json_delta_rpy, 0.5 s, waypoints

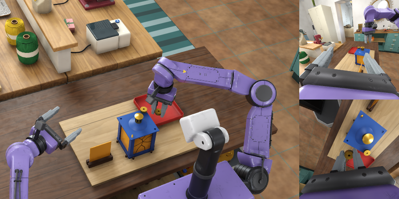R 449 -92 217, 0 0 -100, 76 65 0, 26. L 457 266 308, 43 -90 -7, -87 -40 -29, 94. Camera -581 657 1566, 58 -39 -71, -47 -88 10

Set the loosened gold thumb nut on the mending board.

{"right": {"position": {"x": 10.0, "y": -67.5, "z": -34.6}, "rotation": {"roll": -0.1, "pitch": 0.1, "yaw": -42.5}, "grip": 0.13}, "left": {"position": {"x": 0.1, "y": 0.0, "z": -0.1}}}
